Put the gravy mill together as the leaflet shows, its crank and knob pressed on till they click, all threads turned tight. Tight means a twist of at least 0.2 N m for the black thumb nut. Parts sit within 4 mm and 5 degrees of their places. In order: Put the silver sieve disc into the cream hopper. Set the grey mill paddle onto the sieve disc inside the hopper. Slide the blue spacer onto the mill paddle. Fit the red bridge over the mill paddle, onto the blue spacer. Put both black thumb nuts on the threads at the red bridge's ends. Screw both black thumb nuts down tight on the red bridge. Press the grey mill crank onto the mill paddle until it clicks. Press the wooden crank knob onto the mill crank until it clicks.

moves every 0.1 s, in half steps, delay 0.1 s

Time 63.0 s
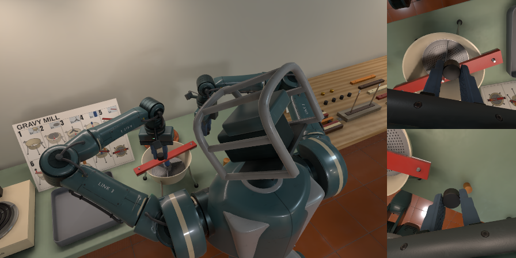C541 R503679452501600500542500591026e577627454 L459678415501600500400501498026e413622355

R429506481501490502500 L416514487498480501500
R449508486499494503500 L437512490500486500500
R466506489 L457508493500490500500
R478504493500498500500 L473504496
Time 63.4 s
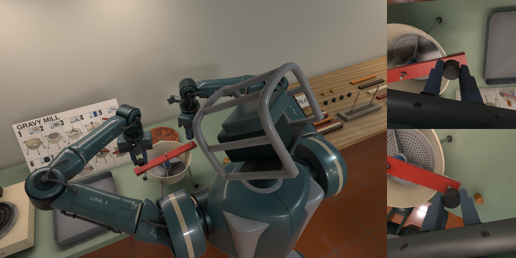C541 R490681448500600500538500593026e565629452 L445681413501600500401501487026e409628346

R488502496 L486502497
L494502499501500502500
L500500500
hold
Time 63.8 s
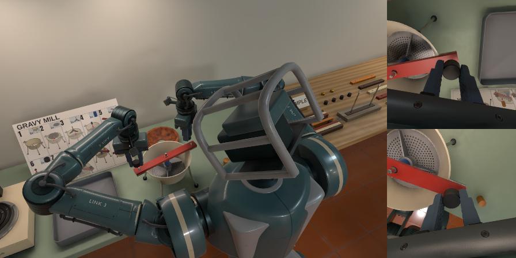C541 R489681448500600500537500593026e563629451 L443681412500600500401500486026e409628345

hold
R510510500 L501510509
R517520500 L501520516
R516524501499500498500 L502526513
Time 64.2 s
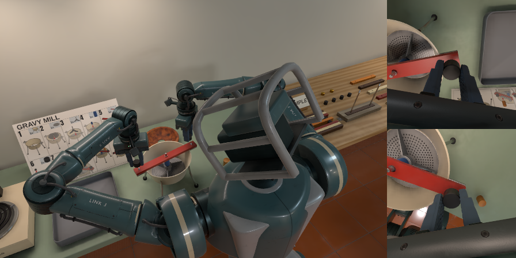C541 R491683448500600500537500593026e565630452 L443683414500600500401500486026e409629346

R508522502 L501524509
R503520501 L501522502500498500500
R500516500 L500518500
R500514500 L500514500
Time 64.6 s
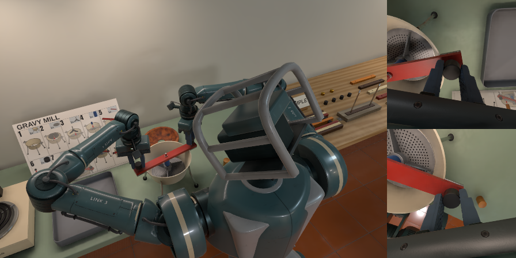C541 R492687448501600499537500593026e566632453 L443688415500600500401500485026e409630348

R500510500 L500510500
R500508500 L500510500
hold
hold
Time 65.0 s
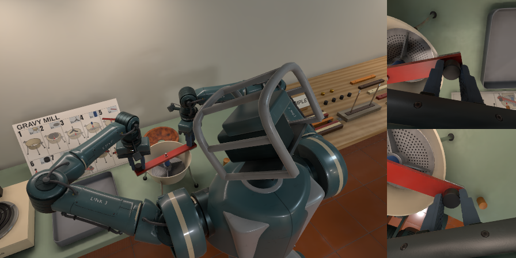C541 R492688448501600500537500593026e566632453 L443689415499600500401499485026e409630348

R501504502498524501500
R501504502500554500500 L501502502500504500500
R501504502500586500500e502484496 L501502502500516500500
R501504502500608500500 L501502502500532500500
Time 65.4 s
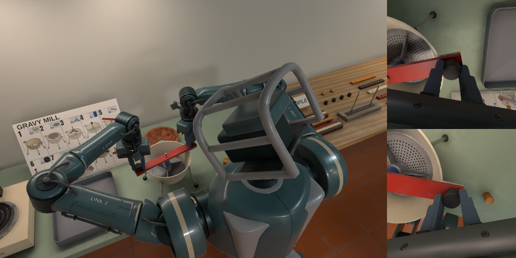C541 R492688448500600499567500574026e566631453 L443689415499600500401499490026e409630348

R502504503500620500500 L501502502500550500500
R502504503498624501500 L501502502500566500500e500502500
R502504503500624500500 L499502503500574500500
R502504503500624500500e502476492 L499502503500576500500
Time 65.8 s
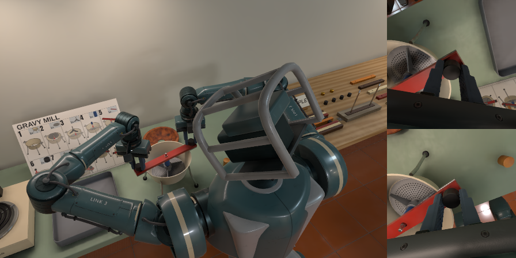C541 R492688448500600499600500496026e566627452 L443689415500600500405500532026e408631348

R504504502500624500500 L499502503500574500500
R504504502500624500500 L499502503500574500500
R504504502500624500500e499474488 L498502504500576500500
R504504502500624500500 L498502504500576500500e500500500
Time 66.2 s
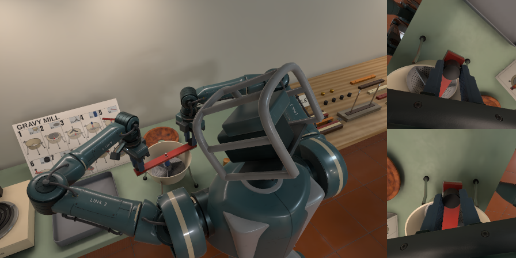C541 R492688448499600500568501427026e566624450 L443689415500600500430500572026e408632348

R506504501500624500500 L499502506500574500500
R506504501499624498500 L499502506500574500500
R504504499499624498500e492470481 L499502506499574498500
R504504499499624498500 L499502506499576498500
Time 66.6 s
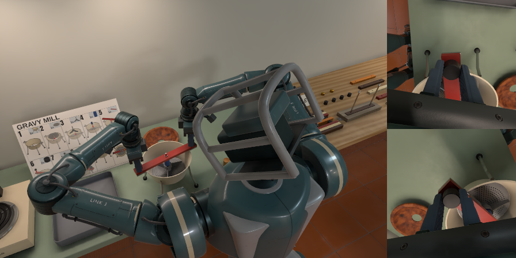C541 R492688448499600501475501403026e565616446 L443689415501600499484501599026e408633348

R504504499499624498500 L499502506502576499500
R504504499499624498500 L499502506502574499500
R503506498499624498500e485470474 L501502504502574499500e501500504
R503506498499624498500 L502502506502576499500
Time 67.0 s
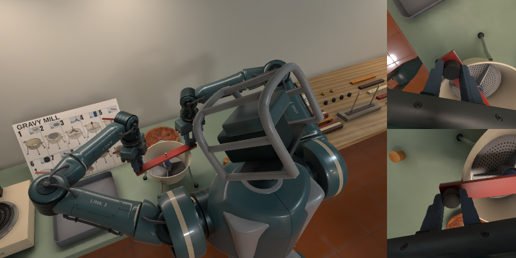C541 R492688448500600502409501459026e563610441 L443689415501600499537501593026e408635349

R502506499497624499500 L502502506502576499500
R502506499498624501500 L502502506502576499500
R502506499500622500500e479472466 L502502506502574499500
R500506500500622500500e481478472 L502502506502574499500
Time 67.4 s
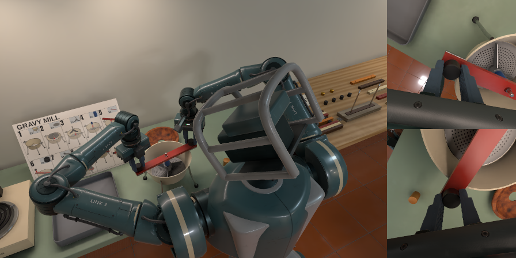C541 R492688448501600501411500545026e559604435 L443689415500600498580501561026e408636350

R500506500499624498500e486486480 L505502507502576499500
R500506500500622500500 L505502507502576499500
R500506500500604500500 L505502507501576497500
R500506500498580501500 L505502507501574497500e500498500
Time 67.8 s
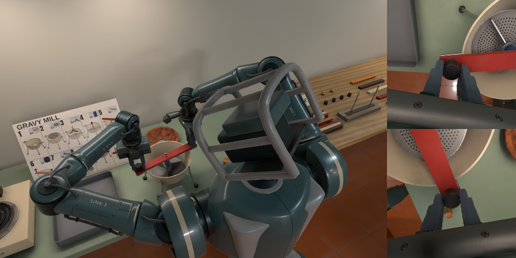C541 R492688448501600500474500596026e556601430 L443689415500600498599501511026e407637350

R500506500500546500500 L506502505501564497500
R500506500500518500500 L506502505501550497500
L506502505501528497500
L506502505501512497500
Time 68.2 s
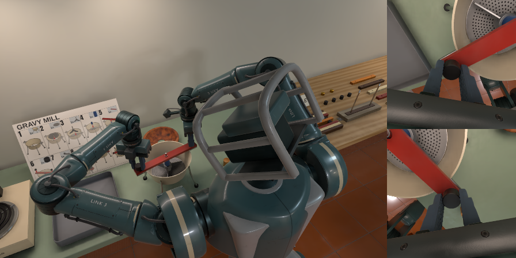C541 R492688448501600500494500600026e555600428 L443689415499600498597500476026e408636350

hold
hold
R500506500500480500510 L506502505501476497510
R500506500500456500509 L505502507502450499509
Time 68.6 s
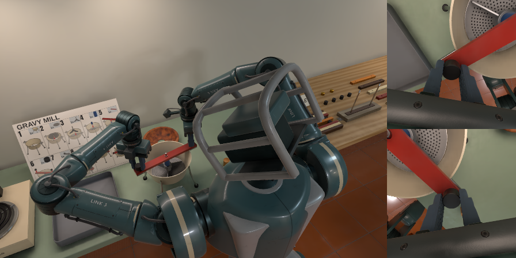C541 R492688448501600500489500599027e556600429 L443689415499600498598500481026e408637350

R500506500499430498500 L505502507502420499500
R500500500500412500500 L500498500502398499500e501492494
R499498498498404501500 L497498499502388499500
R502498499500402500500 L497498499500386500500
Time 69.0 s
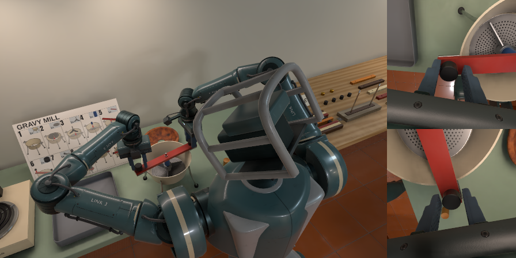C541 R492689447501600500435501576035e559604434 L443689416500600499588500547035e408636350

R501500502500402500500 L498500501500384500500e502494499
R500500500500402500500 L499500498500384500500
R502498499500400500500 L501500497500384500500e502490496
R502500499500400500500 L499500498498386501500
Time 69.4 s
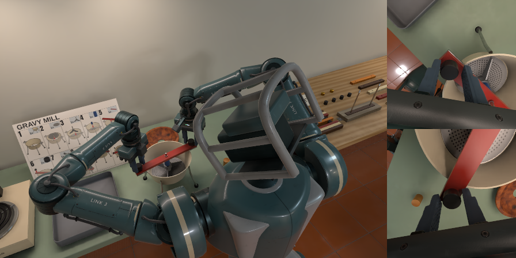C541 R492689447501600501401501514035e562609440 L443689416501600499523500597035e408634349

R501500502500402500500 L500498500498386501500
R500500500500402500500 L500500500500384500500e502490496
R500500500500402500500 L501500497501384502500
R502500499500400500500e508520516 L501500497499386503500
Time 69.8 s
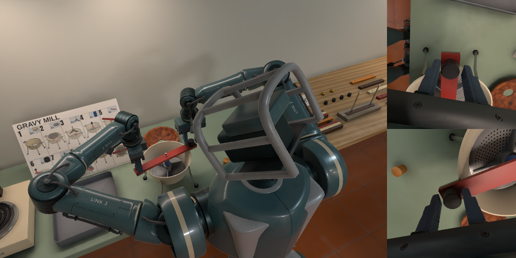C541 R492689447500600501417501445035e564614444 L443689416500600500443500582035e408632348

R501500502500400500500 L502500499498386501500
R501500502499402498500 L500500500500384500500
R498500501499402498500 L500500500500384500500e503488498
R498498501500400500500 L502500499500386500500
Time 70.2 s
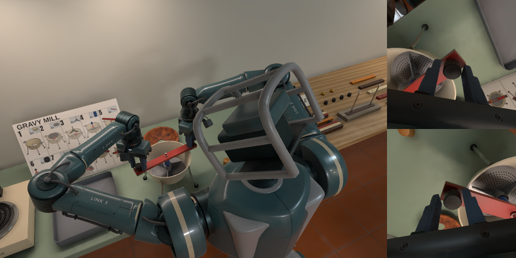C541 R492689448500600500474500403035e565619448 L443689415500600499401500513035e409630348

R501498502500400500500e507516510 L503498501500386500500
R501500502500402500500 L503500501500384500500
R500502500500402500500 L500500500498384501500
R499500498500404500500 L500500500498388501500e506484501
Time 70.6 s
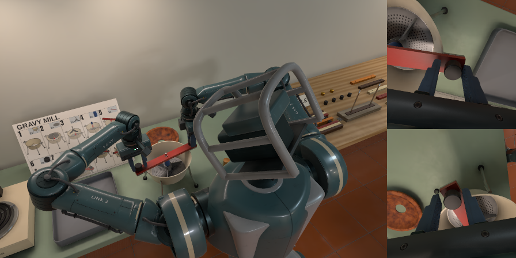C541 R492689448500600500545500411035e566623450 L443689415500600499424499435035e409629348

R500500500500416500500 L501500502500404500500
R500500500499436498500 L501498502500426500500
R498500501499464498500 L500500500500458500500
R500500500500486500500 L500500500500484500500
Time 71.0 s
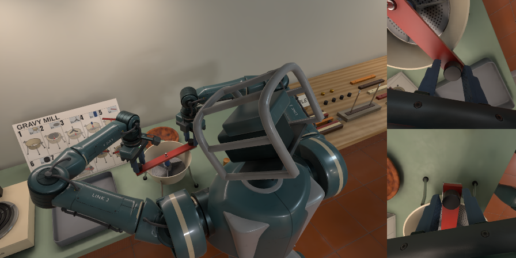C541 R492689448501600500581499441035e566626451 L443689416500600499469499405035e410627349

hold
hold
R500500500500522500486 L500500500500524500486
R500500500500546500500 L498500501500552500500
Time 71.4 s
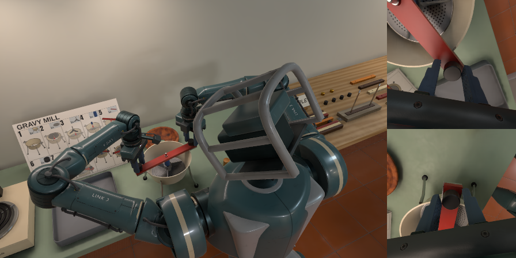C541 R492689448500600500578500438031e566626451 L444689415500600499465499406035e410627349

R500500500500574500500e497480492 L499500498500580500500
R502500499500592500500 L499500498500600500500
R500500500500602500500 L500500500502612499500e497508499
R499500498500604500493 L501500504502614499500
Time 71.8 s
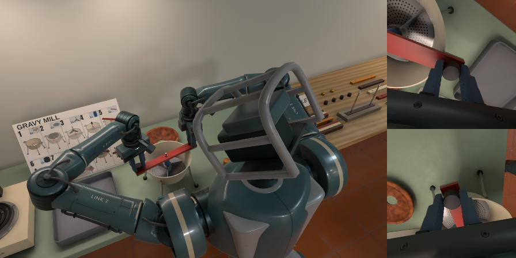C541 R493689448500600500527500404026e566622449 L443689415500600499414499449026e409629348

R499500498500604500504 L501500504502614499500
R500500500500604500500e494474485 L501500504502616499492
R500502500500604500500 L503500505501616497500e498506501
R498502501500604500500 L503500505501614497500
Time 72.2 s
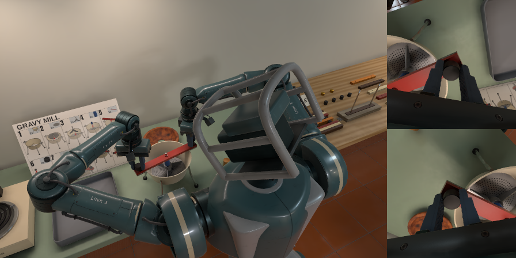C541 R492689447500600500453500412026e565617446 L443689415499600498405500530026e409631349

R498502501500604500500 L503500505501614497500
R498502501500604500500 L503500505501616497500e498508501
R499502503500604500500 L503500505501616497500
R499502503500604500500 L506500505499616496500
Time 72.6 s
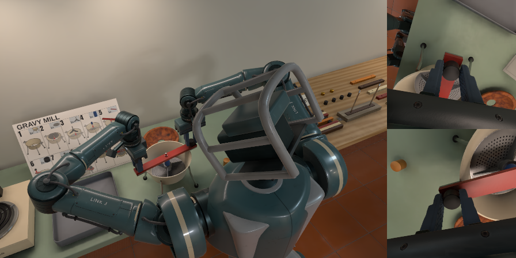C541 R492688447500600500405500468026e563612443 L442689415499600499459500591026e408633349

R499502503500604500500e489472476 L505500504499614496500e499506503
R499502503500604500500 L505502504501614497500
R501502504500604500500 L505500504499616498500
R501502504500604500500 L507500503499616498500
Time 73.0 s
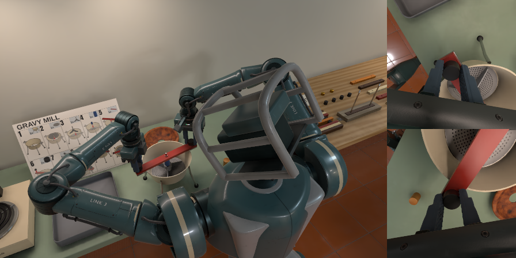C541 R492688447500600499409501542026e561607438 L442689416499600499540501592026e408634349

R502502503502604499500 L506500501501614497500e501506504
R502502503502604499500 L506502501499614498500
R502504503502604499500 L506500501499616498500
R502504503502602499500 L506500501499612498504e498504501
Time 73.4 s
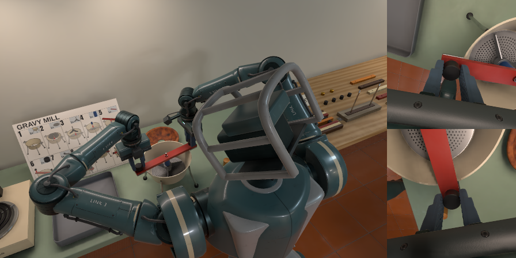C541 R491688447500600500463500593026e558602432 L443689416499600499595501532026e407636350

R504504502502588499500 L504500499499596498500
R504504502500568500500 L503500501499576498500
R504504502500538500500 L503500501499544498500
hold
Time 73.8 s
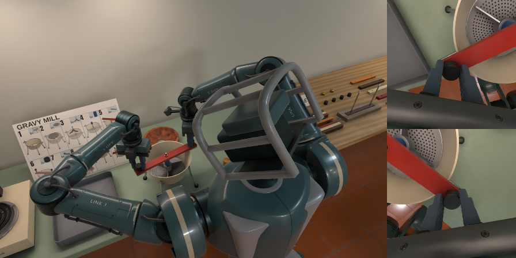C541 R491688448500600500512500599026e555599428 L443689416499600499598500478026e407637350

hold
hold
R503504501502478499510 L502500499500476500510
R503504501502454499509 L502500499500450500508
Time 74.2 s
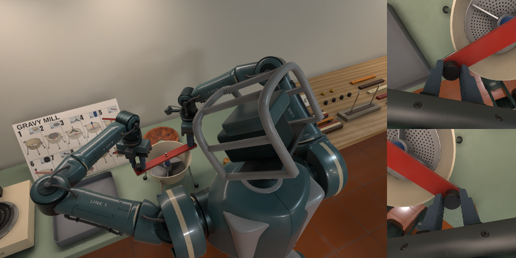C541 R492689448500600500508500600029e555599428 L443689416499600499599500483031e407637350

R502502499500426500500 L500500500500420500500e502494499
R501500497499408498500 L498500501500398500500
R502500499499398498500 L498500501500386500500e501488494
R500498500500396500500 L498500501500384500500
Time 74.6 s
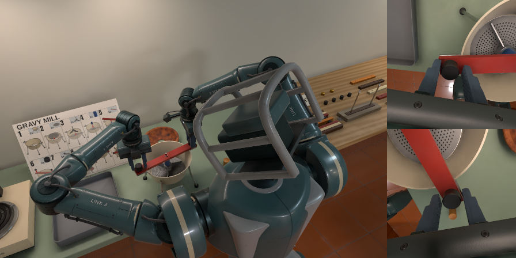C541 R492689448501600500457500590035e558602432 L443689416500600499592501540034e408636350

R500498500500396500500 L499500498500384500500
R502500499500396500500 L499500498500386500500
R502502499500398500500 L499500498500386500500e502488496
R500500500500398500500 L500500500500384500500
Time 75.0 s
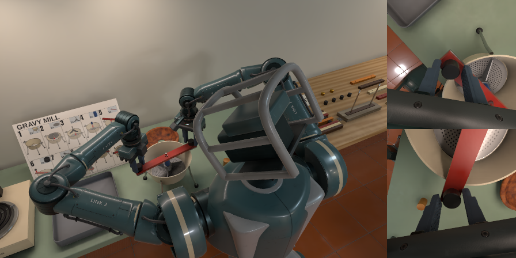C541 R492689448500600500404500527035e562608440 L443689416500600499521501598034e408634349

R500500500500396500500e510520518 L502500499500384500500
R500500500500396500500 L502502499500384500500
R502500499500396500500 L500500500498386501500
R501500502500398500500 L500500500498386501500e503488501
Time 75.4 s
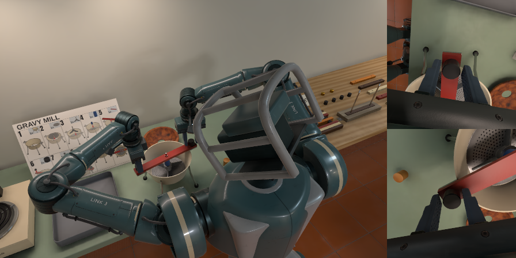C541 R492689448500600500412500453035e564613444 L443689415500600499441501581034e408633349

R501500502500398500500 L502500499499384503500
R501500502500396500500 L502500499501384502500
R500500500500396500500 L502500499500384500500e503490498
R500500500500396500500 L500500500500384500500
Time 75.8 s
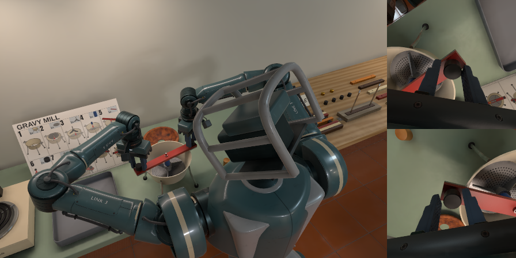C541 R492689448500600500468500405035e565619448 L443689415500600499400500510034e409630349

R500500500500398500500e504518509 L500500500500384500500
R500500500500398500500 L500500500500386500500
R500500500500396500500 L501500502498386501500e504486502
R498500501500398500500 L501500502498388501500
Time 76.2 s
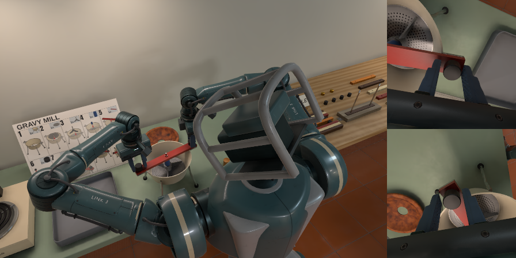C541 R492689448500600500542500409035e566623450 L443689415500600499426500432034e409628348

R499500503500414500500 L503500501500402500500
R500500500500434500500 L502500499500424500500
R500500500500462500500 L500500500500458500500
hold
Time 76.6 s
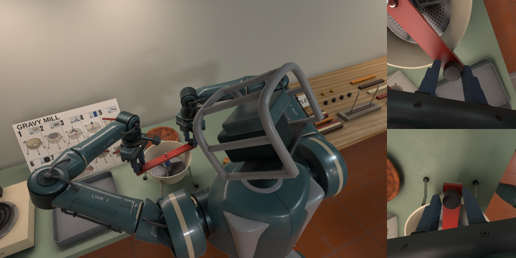C541 R492689448500600500580500440035e566626451 L444689415500600499473499404034e410627348

R500500500500498500500 L500500500500498500500
hold
R500500500
R500500500500504500486 L500500500500504500487
R500500500500522500500 L500500500500524500500
